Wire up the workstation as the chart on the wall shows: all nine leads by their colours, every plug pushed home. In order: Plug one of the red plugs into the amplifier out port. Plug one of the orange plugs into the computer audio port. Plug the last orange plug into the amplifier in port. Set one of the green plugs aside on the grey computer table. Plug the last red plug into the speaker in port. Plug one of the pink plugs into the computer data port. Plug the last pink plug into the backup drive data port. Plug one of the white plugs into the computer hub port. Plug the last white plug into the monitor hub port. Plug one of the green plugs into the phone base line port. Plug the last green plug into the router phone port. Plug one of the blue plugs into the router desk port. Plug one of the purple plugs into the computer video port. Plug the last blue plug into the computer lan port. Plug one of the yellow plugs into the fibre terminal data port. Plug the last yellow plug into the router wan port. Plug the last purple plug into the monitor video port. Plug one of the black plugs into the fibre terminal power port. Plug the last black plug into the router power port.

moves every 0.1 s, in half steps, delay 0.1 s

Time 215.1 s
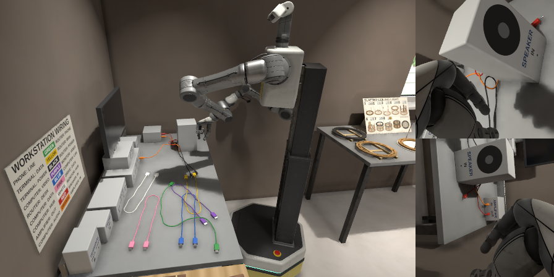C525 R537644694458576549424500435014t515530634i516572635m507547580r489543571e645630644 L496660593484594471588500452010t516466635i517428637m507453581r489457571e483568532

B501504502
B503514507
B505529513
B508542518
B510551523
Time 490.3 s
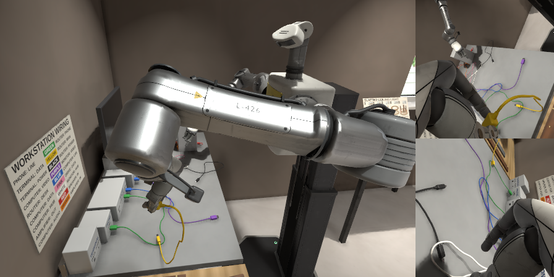C525 R475657570458591506485500401019t515526634i516576635m507547580r489544571e563573636 L478582346466593510471500404005t516464634i517434636m507451568r489453560e568541330

Lt504490497
Lt504490497
Lt504490497
Lt504490497
Lt504490497
Lt504490497
Lt504490497
Lt504490497
R507500507500504500500 L495510510t504490497
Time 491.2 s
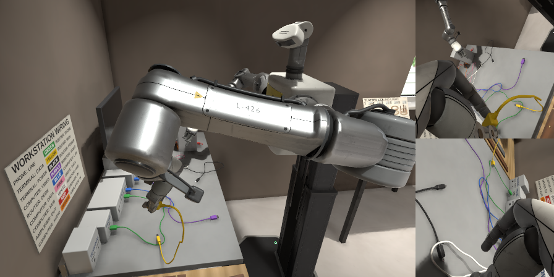C525 R475657570458591506485500401019t515526634i516576635m507547580r489544571e563573636 L478582346466593510471500404005t516464634i517434636m507451568r489453560e568541330

R519500518500508502500 L480532522502496502500t504490497
R528502528500514502500 L463556535502492504500t504490497
R535502533502522504500 L450574546502490504500t504489497i502513496
R537502535502526504500 L443582553501490506500t504486496i502516495
R537502533502526504500 L441586555501488508500t505484495i503518494
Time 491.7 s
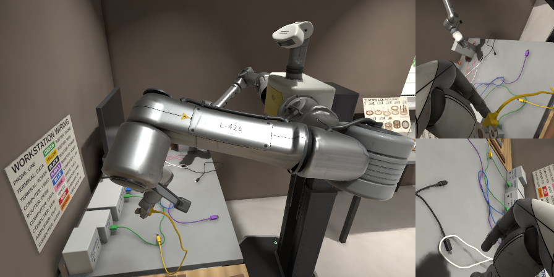C525 R480657575458590511475500403019t515526634i516576635m507547580r489544571e571572637 L470594353464593510475501403005t516464634i517434636m507451568r489453560e564547329

R535504533502528504500 L439586555499486508500t505481493i504520492
R533504531502528504500 L441586555501484508500t505479492i504523491e459554505
R531502531502528504500 L441586555501484510500t506476491i504525490e461552509
R529502531504528504500 L441588553499484510500t506477491e461554511
R532504529504528504500 L441590555499484510500t506477491
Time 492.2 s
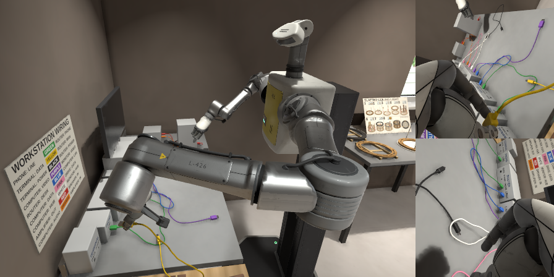C525 R489658584460589522451500413019t515526634i516576635m507547580r489544571e590580636 L453617367458591506488501401004t516464633i518435636m507451568r489453560e553562330

R530502529504526504500 L441586555501484510500t506477491i499525488
R530500529504526504500 L443586555501484510500t506477491i498526488
R531502531504528504500 L443588553499484510500t507477491
R533502533504528502500 L443590553499484510500t507477491e451562534
R533502533504528502500 L443590553499486510500t508477491i500525489
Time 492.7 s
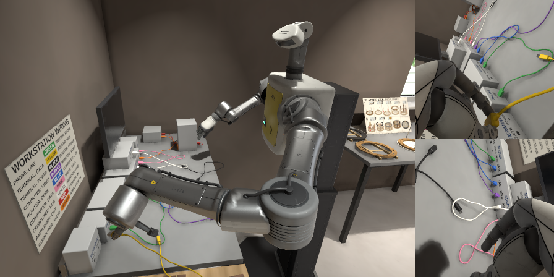C525 R497659593464587534431499428019t515526634i516576635m507547580r489544571e608593630 L435642381452587500502500400004t516464633i522435636m507451568r489453560e540580336

R533502533504526502500 L448586550499488510500t508476491
R533502533504524502500 L452580544499490508500t509476491i502524490
R530502529504520502500 L461568537497492506500t509476491i504523491
R524502522504514500500 L469554529498492504500t509476491i502524490
R519500516504508500500 L480534518t509476490i498526488
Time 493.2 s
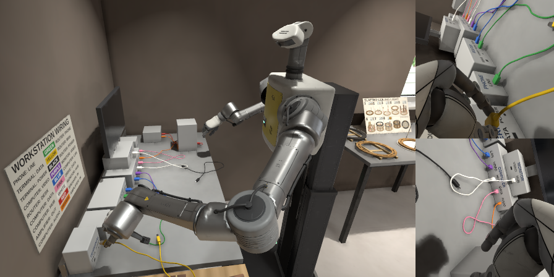C525 R505659602471585544416499446019t515526634i516576635m507547580r489544571e622601622 L421664394447585494512500401004t516463633i524435636m507451568r489453560e529596347

L493514507t509476491i497527488
Lt510480493i493524489
L504500500500500502500t507488496i498515494
R502500500 Lt506490497i502510497
L502498498t506489497
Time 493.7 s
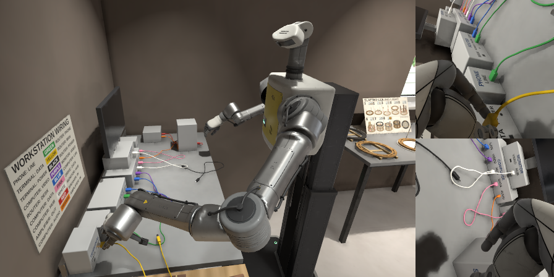C525 R508659605473585546414500449019t515526634i516576635m507547580r489544571e624602621 L418669396446584493514500401005t516464634i517435636m507451568r489453560e526600351

Lt506489497
Lt506489497
Lt506489497
L500512500t506489497
L496536500502500500500t506489497
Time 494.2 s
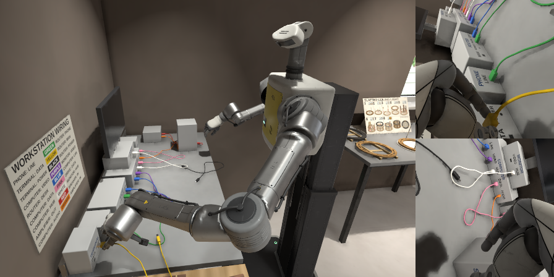C525 R508659605473585546414500449019t515526634i516576635m507547580r489544571e624602621 L418669396446584493514500401005t516464634i517434636m507451568r489453560e526600351

L492552499502500502500t506489497
L492554497502498502500t506489497
L494546497502498502500t506487496i501514495e488526525
L496538498502500502500t506484495i502516494e488520523
L496526498t506487496i502513496
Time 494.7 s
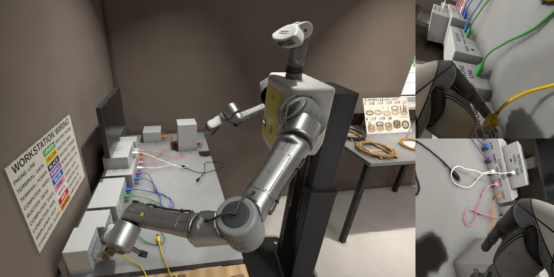C525 R508659605473585546414500448019t515526634i516576635m507547580r489544571e624602621 L416682396445584494514502401005t516464634i517434636m507451568r489453560e524607356

L496514498t506489497i501510497
L498506500t506489497
Lt506489497
Lt506489497
Lt506489497
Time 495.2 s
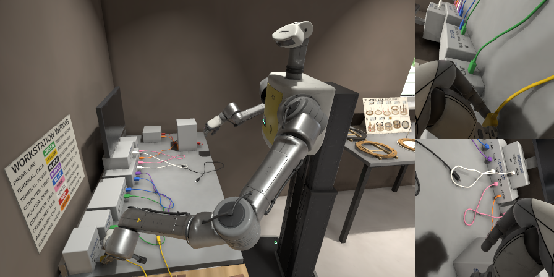C525 R508660605473585546414500448019t515526634i516576635m507547580r489544571e624602621 L415686396445583495514503401005t516464634i517434636m507451568r489453560e523610359

Lt506489497
Lt506489497
Lt506489497
L498498500498500500500t506489497
L494496499t506489497
L492498499498500500500t506489497
L492498499t506489497
L494498499t506489497
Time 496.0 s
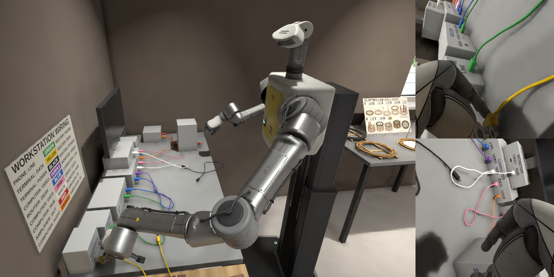C525 R508660605473585546414500448019t515526634i516576635m507547580r489544571e624602621 L413686395445583493514501401005t516464634i517434636m507451568r489453560e521609361

L496496500t506489497
Lt506489497
Lt506487496i502513496
Lt506484495i502516494
Lt506482494i503518493
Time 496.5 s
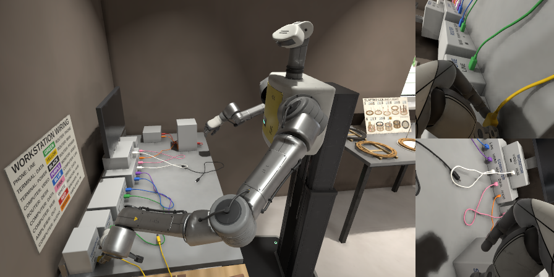C525 R508660605473585546414500448019t515526634i516576635m507547580r489544571e624602621 L413686395445583493514501401005t516464634i517434636m507451568r489453560e521609361

Lt507475491i504524490
L498500498t508463482i507536482m500500501r500501501
L496500498t509459479i509539479
L494498497i509540478
L490498497r500500499
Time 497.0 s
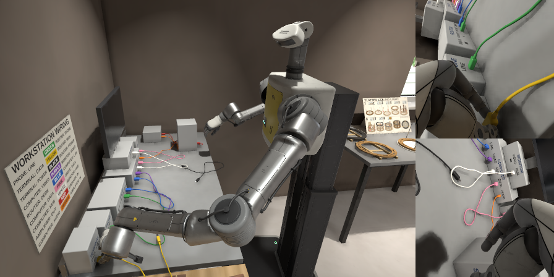C525 R508659605473585546414500448019t515526634i516576635m507547580r489544571e624602621 L412686395445583493514501401003t517462633i517434635m507451568r489454561e520610362

L486498497i509541477m500500499
L486500497
L484498497
L482498496
L482498496t505461480i509542476
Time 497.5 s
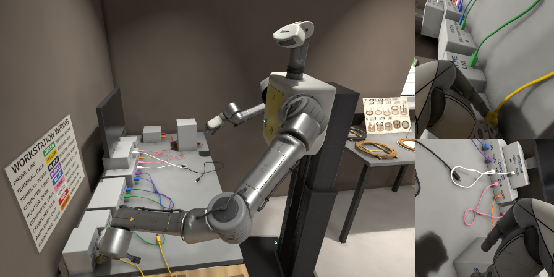C525 R508659605473584546414500448019t515526634i516576635m507547580r489544571e624602621 L411686395446584493514501401003t517462633i517434635m508451567r489454560e519610364

L488498497t505461479
L496498498t505461479
L502498500t505461480
L504498500t505461480
L506498501t505461479
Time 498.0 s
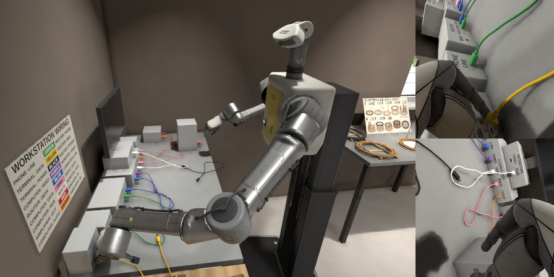C525 R508660605473585546414500449019t515526634i516576635m507547580r489544571e624602621 L410686395445583493514501401003t516463633i517434635m508451567r489454560e519610364

Lt505461479
Lt505463482i508539479r500499500
Lt504462481i508540478
Lt505461479i509542476
Lt503469486i506533484
Lt501489496i502512496
Lt500501500i500499500
hold
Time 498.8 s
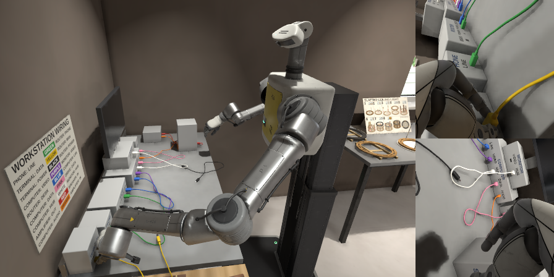C525 R508660605473585546414500448019t515526634i516576635m507547580r489544571e624602621 L410686395445583493514501401005t516464633i517434636m508451567r489453560e519610363

Li500499500
Lt500500499
Lt500502500i500498500
Lt499507500i499494499m500501503r500502503
Li499494499m500501505r500501505
Li499497500m499501506r500501506
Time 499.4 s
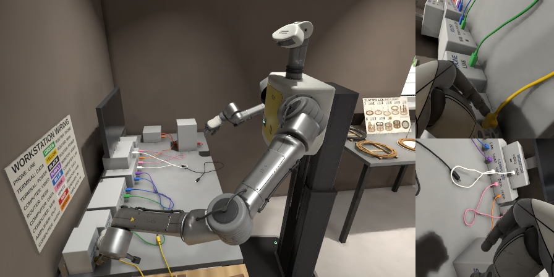C525 R508660605473585546414500448019t515526634i516576635m507547580r489544571e624602621 L411686395445583493514501401013t515469634i516428635m508452569r489454562e519610363

Lt500501501m499500507r500501506
Lm499499505r500501505
L504496500i500501500m500499504r500502504
L508484501
L514470501500502500500m500500502
